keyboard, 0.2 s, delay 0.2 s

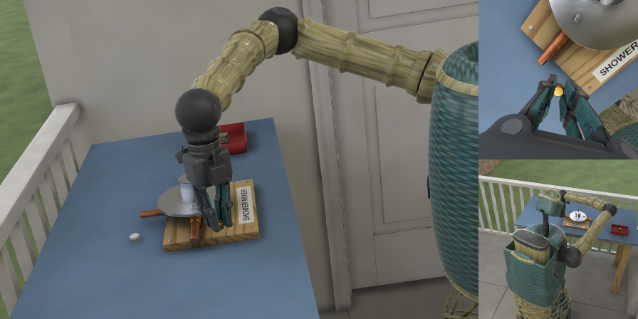R -138 623 1169, 0 100 -1, 87 1 49, 16. Base. Camera 702, -6 39 92, 99 15 0

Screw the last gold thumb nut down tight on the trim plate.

> a14 r16 w21 q20 x16
